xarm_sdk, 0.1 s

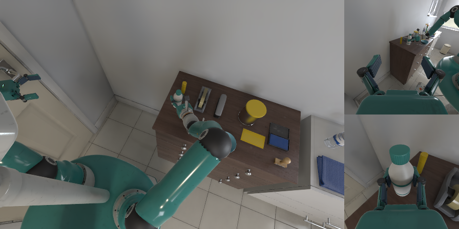R 627 -115 103, 73 62 -29, 65 -76 0, 45. L 343 415 275, 61 -79 -7, -78 -62 8, 96. Camera 133 -236 891, 44 12 -89, 36 -93 5
right.set_servo_cartesian([627.4, -115.2, 102.5, -179.8, -72.9, 40.0])
right.set_gripper_position(402)
left.set_servo_cartesian([343.3, 415.2, 275.3, 130.4, -83.8, -2.5])
left.set_gripper_position(850)

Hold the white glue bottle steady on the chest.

right.set_servo_cartesian([627.4, -115.3, 104.1, -179.6, -73.0, 39.8])
right.set_gripper_position(321)
left.set_servo_cartesian([343.5, 415.1, 275.3, 130.5, -83.8, -2.5])
